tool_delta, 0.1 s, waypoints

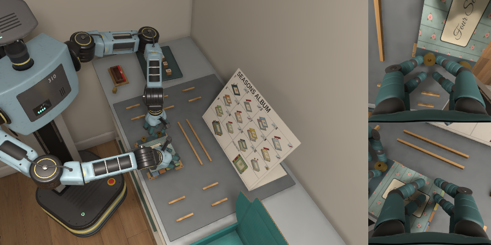R -14 1059 639, 39 77 51, 79 0 -61, 17, tips 19 -16 131, 19 17 131, -19 16 131, -19 -15 131. L -80 1067 777, 0 100 0, -77 0 -63, 20, tips 19 17 131, 19 -19 131, -19 -14 130, -19 14 130. Base. Camera 1132, 3 79 61, 100 -4 0

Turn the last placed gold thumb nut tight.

R496500504499499501501t500500500i500500500m500502501r500494503 L510482500500500625485t500494498i500510497m500505498r500495498 B499500500
